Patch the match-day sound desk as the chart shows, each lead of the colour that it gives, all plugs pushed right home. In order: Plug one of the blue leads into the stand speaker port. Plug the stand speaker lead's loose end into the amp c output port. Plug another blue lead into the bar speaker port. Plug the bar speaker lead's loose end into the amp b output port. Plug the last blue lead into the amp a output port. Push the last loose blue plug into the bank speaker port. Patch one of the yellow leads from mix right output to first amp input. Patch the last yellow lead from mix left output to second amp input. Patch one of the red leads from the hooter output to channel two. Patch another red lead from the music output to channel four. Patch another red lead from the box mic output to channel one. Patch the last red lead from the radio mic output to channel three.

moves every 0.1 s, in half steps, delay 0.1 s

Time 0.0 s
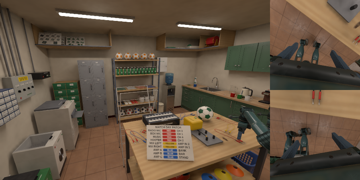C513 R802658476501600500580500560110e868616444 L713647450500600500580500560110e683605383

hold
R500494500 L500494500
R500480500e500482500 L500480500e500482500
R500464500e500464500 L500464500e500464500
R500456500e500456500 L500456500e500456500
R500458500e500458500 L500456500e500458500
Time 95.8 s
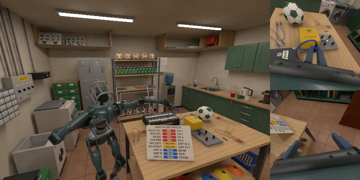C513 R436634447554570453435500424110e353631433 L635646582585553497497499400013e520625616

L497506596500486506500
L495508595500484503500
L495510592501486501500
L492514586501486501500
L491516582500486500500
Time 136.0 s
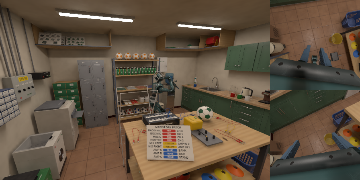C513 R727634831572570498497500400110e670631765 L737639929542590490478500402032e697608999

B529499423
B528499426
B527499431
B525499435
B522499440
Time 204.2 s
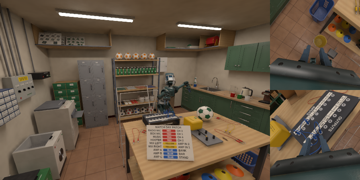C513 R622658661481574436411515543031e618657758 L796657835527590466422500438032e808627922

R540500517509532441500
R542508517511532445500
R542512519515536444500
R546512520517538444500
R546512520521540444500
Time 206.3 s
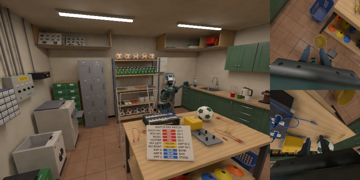C513 R657664676549584477542500591031e630659752 L796658836527590466422500437032e807627923

B482482529
B476476540
B471471548
B468468553
B466466556
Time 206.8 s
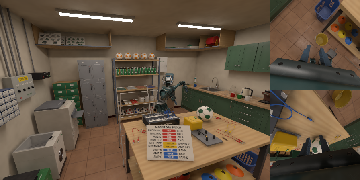C513 R670664674552584485527500596031e631659744 L781658853532590471433500426032e778627940

B466465557
B468467555
B471471549
B476476541
B482481531
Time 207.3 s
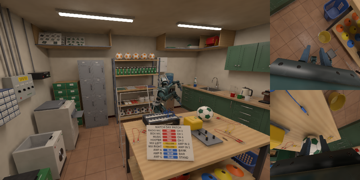C513 R685664673554584496508500600031e633659734 L760657870537590477449500414032e740627956

B489488519
B495496508
hold
hold
hold
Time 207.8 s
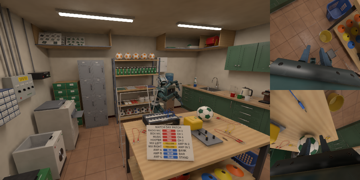C513 R688664673554584497504500600031e634659733 L756658873538590479452500412032e733627958

hold
hold
hold
R495514496500498500500
R488530492500496500500
R477548486500494500500
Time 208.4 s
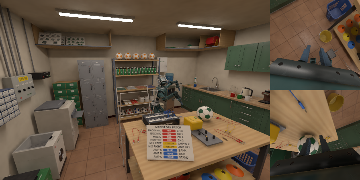C513 R687666673554584498503500600031e633660733 L756657873538590479452500412032e733627958

R470564482501492498500
R467576479501492498500
R467582479499492497500
R472580483498492499500
R476574484500494500500
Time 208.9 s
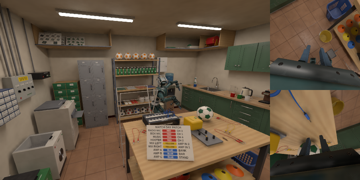C513 R679686668556583502496500600031e625667733 L756657873538590479452500412032e733627958

R485556489
R492538493
R496518499
R498506499
hold
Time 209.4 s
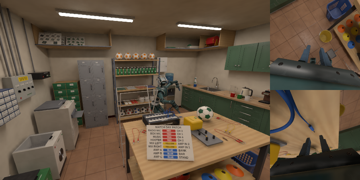C513 R676697666556583504494500600031e624669734 L756657873538590479452500412032e733627958

hold
hold
R507512498500504500505
R514528494501508498500
R520540490501512498500
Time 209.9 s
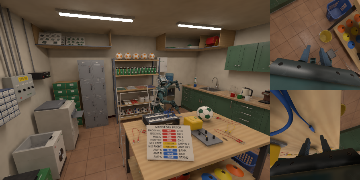C513 R677700665556583502497500600036e624671734 L756657873538590479452500412032e733627958

R521546488499514497500
R518546491499512497500
R513538494501508498500e509522505
R508530496
R503526499
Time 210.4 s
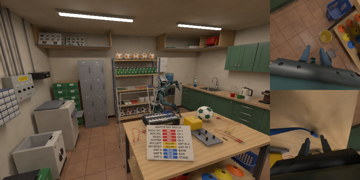C513 R681712663557582497505500600036e626676735 L756657873538590479452500412032e733626958

R503520499
R503514499
R500508500
hold
hold
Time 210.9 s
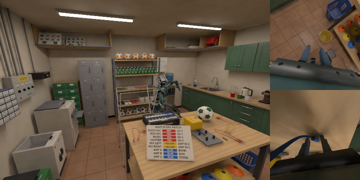C513 R682715663558582497505500600035e626678735 L756657873538590479452500412032e733627958

R500500500499500502465
hold
R500500500500500500500
hold
hold
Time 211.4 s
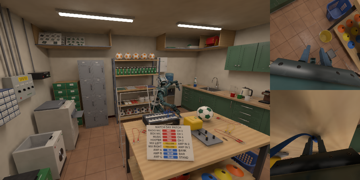C513 R681715663557582497505500600013e626678735 L756657873538590479452500412032e733627958

hold
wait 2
R500492500
R499482502
R498464506
R498450508
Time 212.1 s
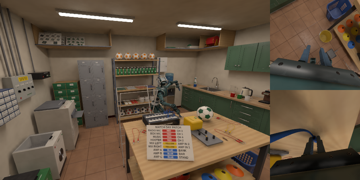C513 R681711663557582497506500600013e625676735 L756657873538590479452500412032e733627958

R498440508497498501500
R496436507493494502500
R492436504481488506500
R492440499467480510500
R491444495455472515500
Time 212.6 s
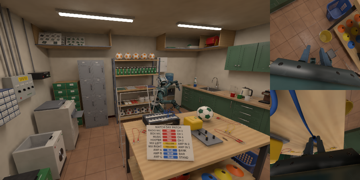C513 R680694664554584490496515599013e620671734 L756657873538590479452500412032e733626958

R490446491447466521500e472484501
R489446488443462526500e474482502
R487446487444462530500e476480503
R485444487445462535500e480478502
R485444487446460537500e482478503
